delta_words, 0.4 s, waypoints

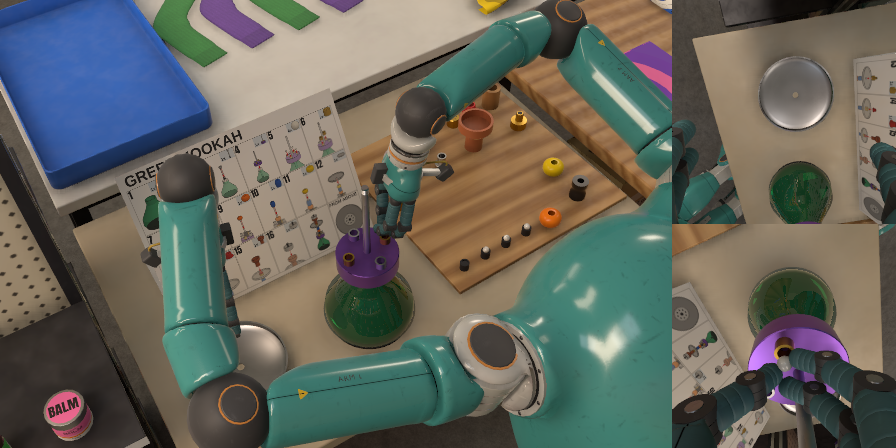R 27 1003 845, -23 97 -6, 26 0 -97, 0, tips 0 -10 145, 12 12 146, -12 3 145. L -228 958 690, -1 100 0, -31 0 95, 126, tips 0 75 145, 12 -74 147, -12 -74 147. Base. Camera 1231, -4 76 65, 100 5 0

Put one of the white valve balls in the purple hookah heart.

R left 2 down 3 near 1 tipaway 0t500503499i500493497m500500500 L right 0 B500500500
